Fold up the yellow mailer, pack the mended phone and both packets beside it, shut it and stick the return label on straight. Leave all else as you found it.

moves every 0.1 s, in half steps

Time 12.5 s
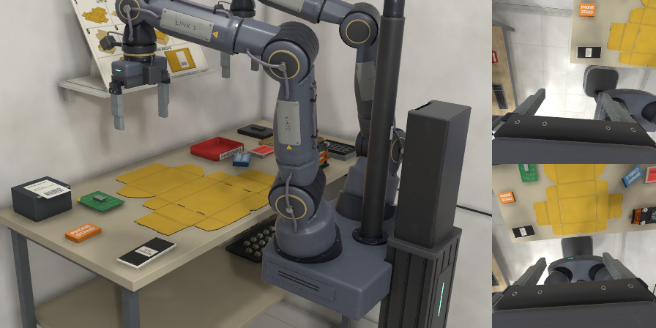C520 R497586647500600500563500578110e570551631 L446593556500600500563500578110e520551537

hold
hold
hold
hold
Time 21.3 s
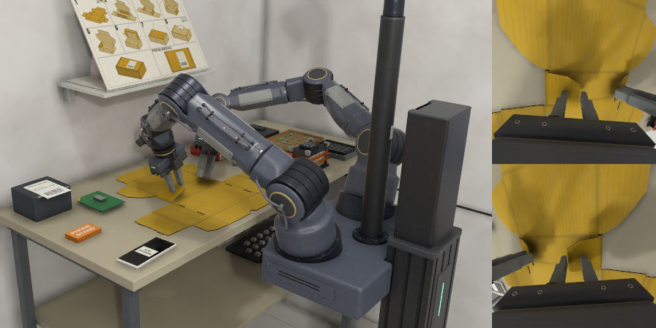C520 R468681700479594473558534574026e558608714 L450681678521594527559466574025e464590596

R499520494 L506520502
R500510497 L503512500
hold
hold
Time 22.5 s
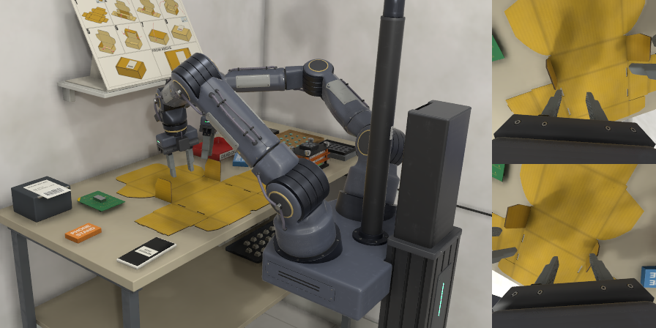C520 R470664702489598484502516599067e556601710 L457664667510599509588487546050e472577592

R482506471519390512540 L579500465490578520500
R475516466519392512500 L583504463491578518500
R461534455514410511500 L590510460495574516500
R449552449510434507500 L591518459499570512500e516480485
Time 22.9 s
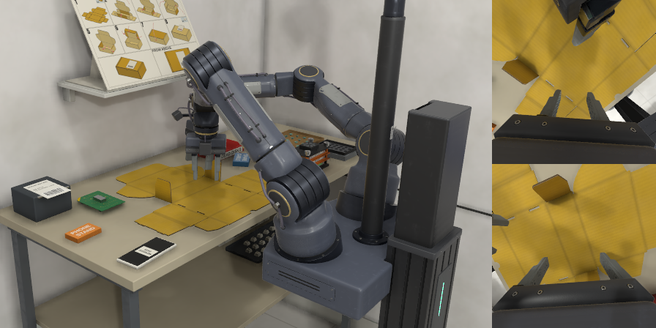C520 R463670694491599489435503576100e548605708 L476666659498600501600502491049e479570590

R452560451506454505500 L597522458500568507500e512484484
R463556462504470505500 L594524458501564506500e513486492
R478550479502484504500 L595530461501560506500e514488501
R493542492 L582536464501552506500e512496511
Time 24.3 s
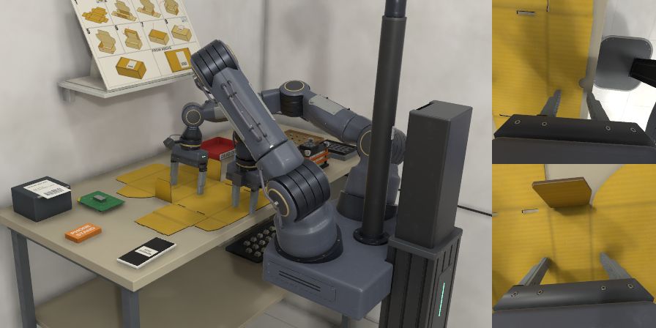C520 R457686687492599489421500562100e538616703 L501684648494600504578507438049e482570595

hold
L498496499
hold
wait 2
L499508502
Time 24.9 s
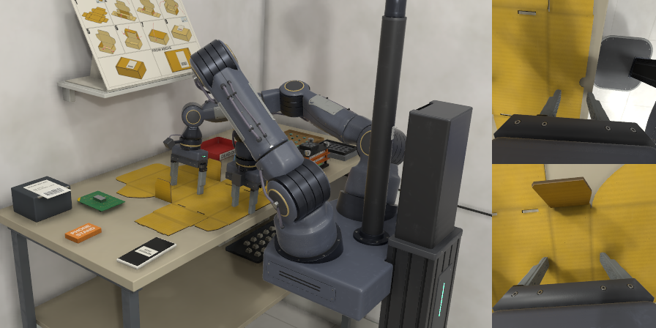C520 R457686687492599489421500562100e538616703 L500683648494600504578507438049e482570595

L498516503
L494514505
L490508507
L486502509
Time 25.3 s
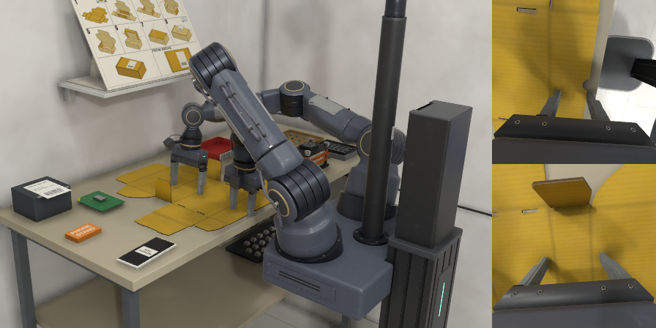C520 R457686687492599489421500562100e538616703 L499686649495600504578507438051e481572597

L483502512
L484498511
L488492509503500502500
R504524495 L491484508505500506500
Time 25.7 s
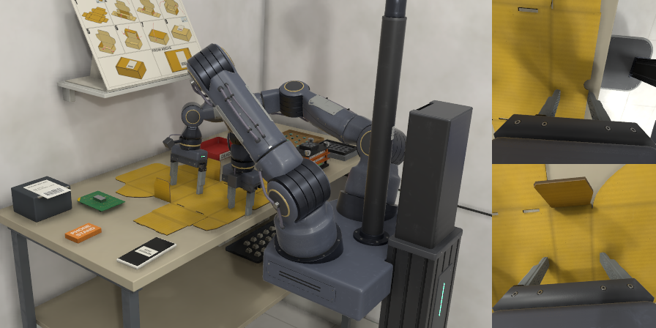C520 R456686688491599489421500562099e538616703 L498685650495600503578506438052e480572597

L491478508510500510500
L490472510513500512507
L487464510515500516500
L484458515517500520500
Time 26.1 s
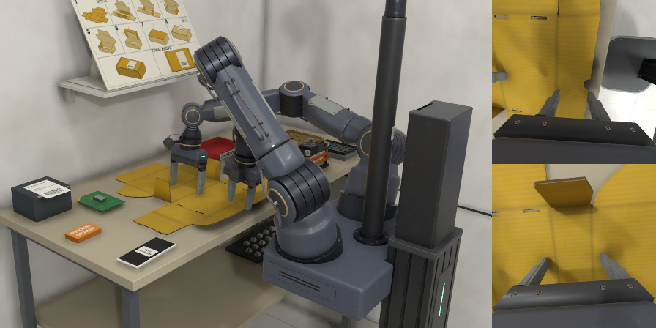C520 R456686688491599489421500562099e538616703 L497680651487599510577517438053e484568594

L478454519519500524500
L472456524521500526500
L469460527522500524500
L476476522515498516500
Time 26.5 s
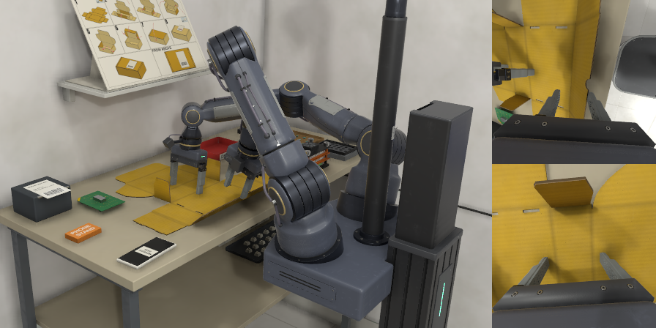C520 R456686688491599489421500562099e538616703 L494671653473594521573534441052e491561589

L484492515
hold
L491504508505500504500
L491504508
L494504505
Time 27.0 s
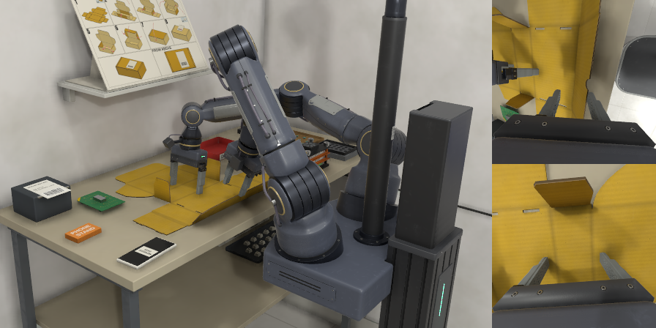C520 R456686688491599489421500562099e538616703 L493670654472593522573536441052e492560589

L510502493508498509500
L528504479510498513500
L537520471507500508510
L533540473
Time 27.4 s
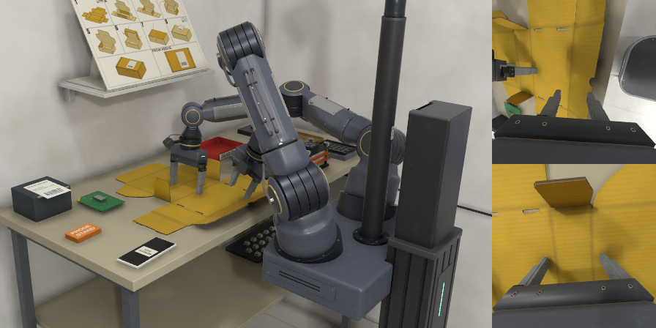C520 R456686688491599489421500562099e538616703 L498672650467591526571542444050e497558590

L514548488500500500500e499518542
L496540502500500500497e490522540
Re504518508 L487524508500500500500e489516524
L487502510
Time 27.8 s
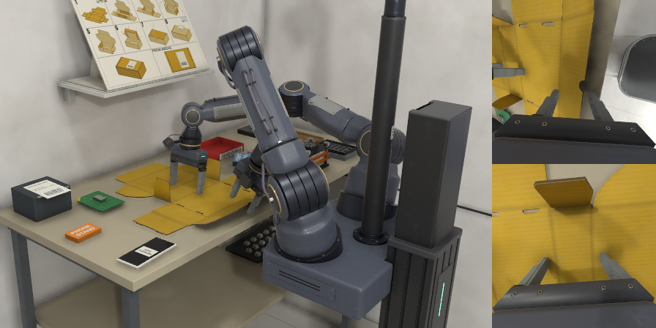C520 R456686688491599489421500562099e538616703 L498681650467591526571542444052e496562597

L487484510
L486472509
L479466514
L472466521
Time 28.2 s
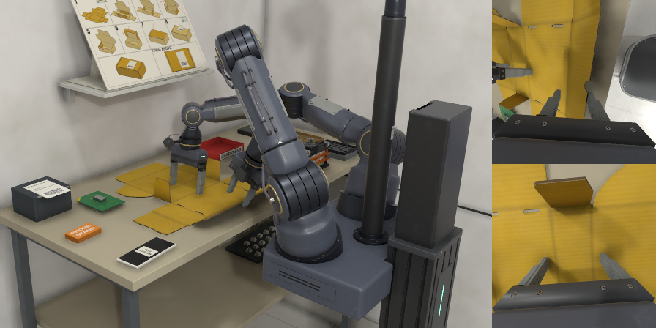C520 R456686688491599489421500562099e538617703 L495676652467591526571542443051e495561593

L467468527
L463474529502500501491
L459482531
L460492530502500501483
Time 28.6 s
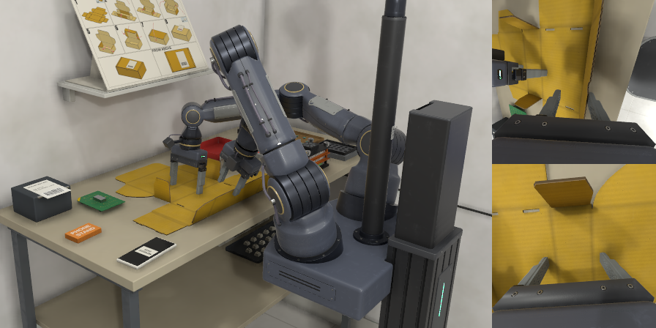C520 R456686688491599489421500562099e538617703 L488671658467591527571542443051e492561591

L463504529
L463516529
L467522527
L472524521
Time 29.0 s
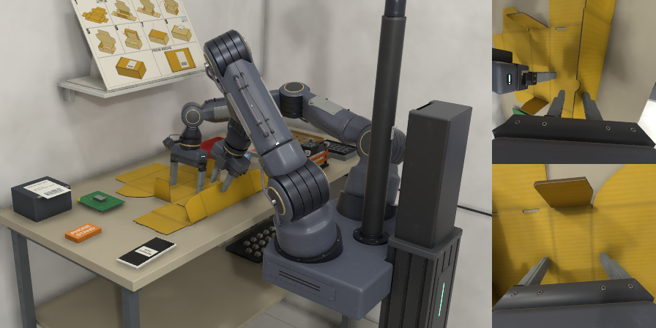C520 R456686688491599489421500562099e538617703 L481673664467591527571542444034e489564594

L481524516
L487520510
L495512504
L496510502
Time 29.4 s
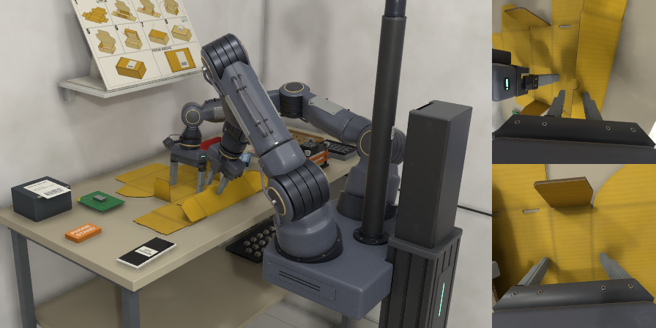C520 R456686688491599489421500562099e538617703 L478675666467591527571543444034e488566597

hold
hold
L498504499498500499526
L501484496492500491500
